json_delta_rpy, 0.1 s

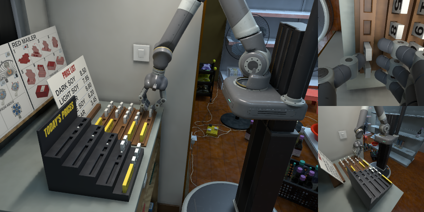R 502 -97 932, 17 -3 -98, 98 -13 17, 17, tips 0 -21 176, 30 19 178, 0 19 178, -30 18 178. Base. Camera 478 1088 1541, -1 -89 -46, -100 -1 4

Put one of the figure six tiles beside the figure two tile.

{"arm": {"position": {"x": 0.4, "y": 0.4, "z": -8.0}, "rotation": {"roll": 0.0, "pitch": 0.0, "yaw": 0.5}}}
